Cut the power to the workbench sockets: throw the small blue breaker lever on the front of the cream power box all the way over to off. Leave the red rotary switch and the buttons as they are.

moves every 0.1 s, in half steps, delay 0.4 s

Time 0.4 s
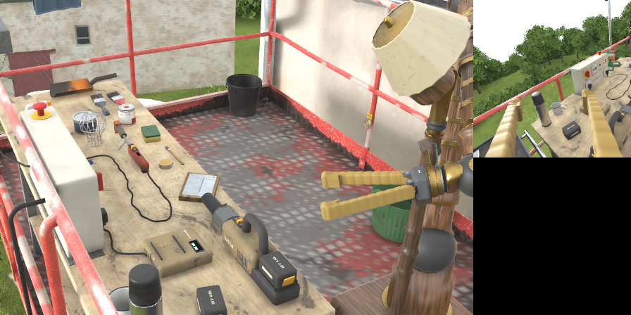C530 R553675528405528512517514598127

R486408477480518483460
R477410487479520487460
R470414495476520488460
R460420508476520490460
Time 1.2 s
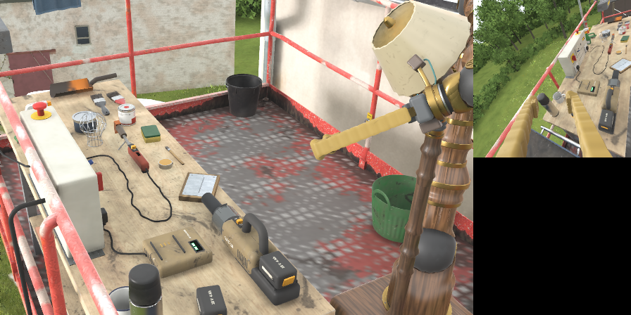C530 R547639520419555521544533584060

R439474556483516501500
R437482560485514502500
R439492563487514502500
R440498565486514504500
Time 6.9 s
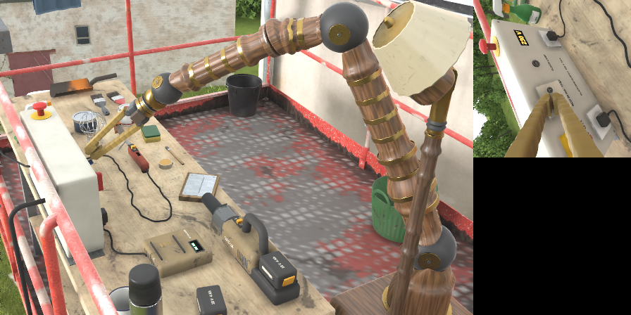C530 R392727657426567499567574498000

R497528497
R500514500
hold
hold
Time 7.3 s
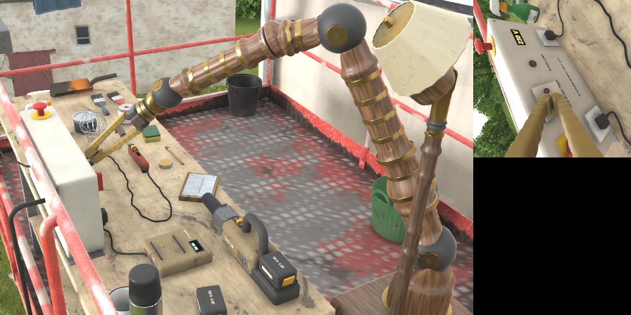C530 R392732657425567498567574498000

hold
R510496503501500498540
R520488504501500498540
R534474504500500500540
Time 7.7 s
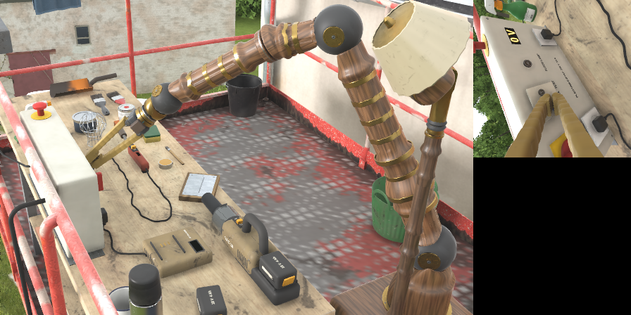C530 R391734657425567498567575498000

R546468506500500500540
R555460506500500500540
R561458506500500500540
R564456509500500500540
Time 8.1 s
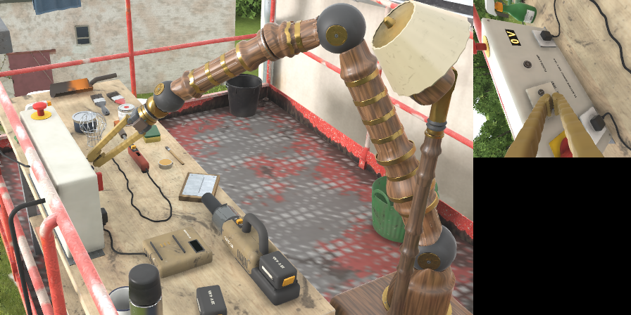C530 R394733658426567498567574498002

R564458509501500498540
R558458508501498498540
R555462506501500498540
R546470508501500498540
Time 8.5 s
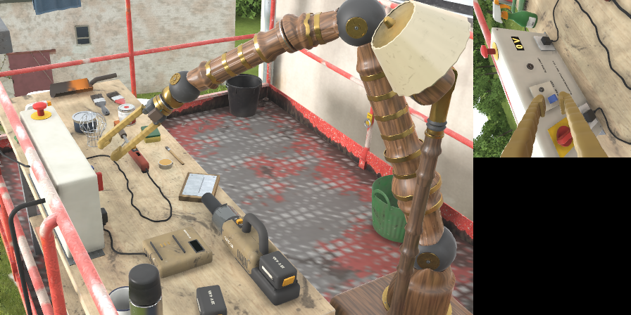C530 R406724659425566499566575498036

R536474505500500500540
R526484504498500499540
R516488501499500497540
R508496500501500498540
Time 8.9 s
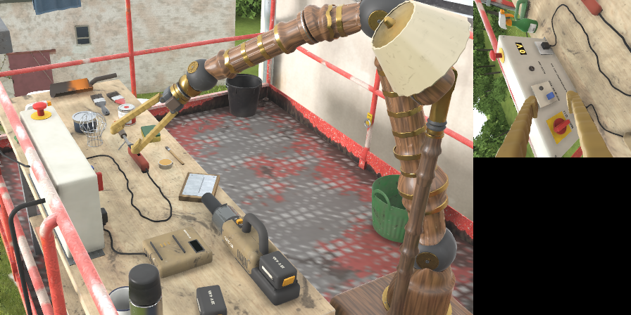C530 R419715661425566499566575498072

R502498501500500500536
R500500500500500500500
hold
hold
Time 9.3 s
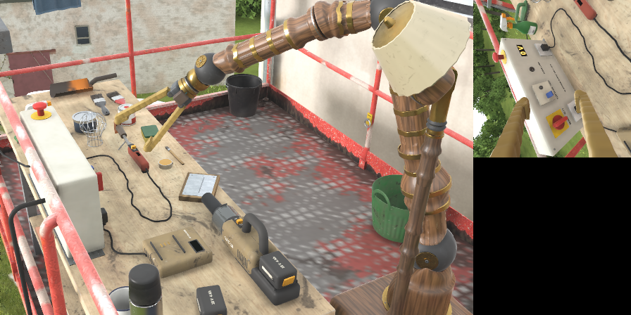C530 R424712662426567498567574498113

hold
hold
hold
hold
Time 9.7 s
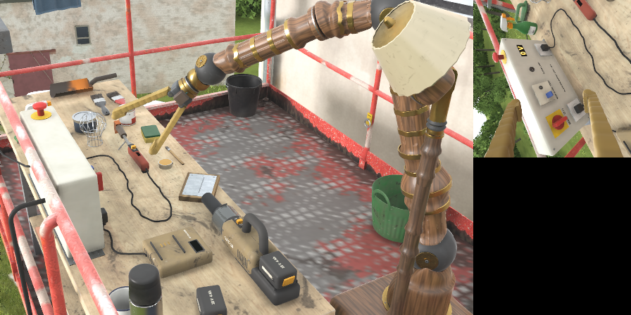C530 R424712662426567498567574498140

hold
hold
hold
hold
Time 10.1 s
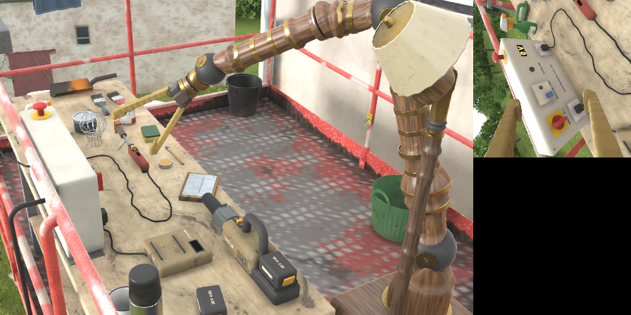C530 R424712662426567498567574498140

hold
hold
hold
hold
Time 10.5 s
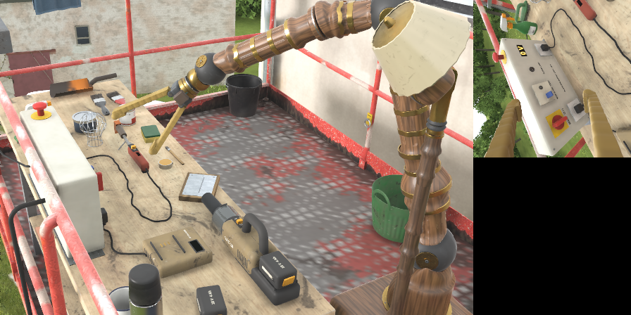C530 R424712662426567498567574498140

done
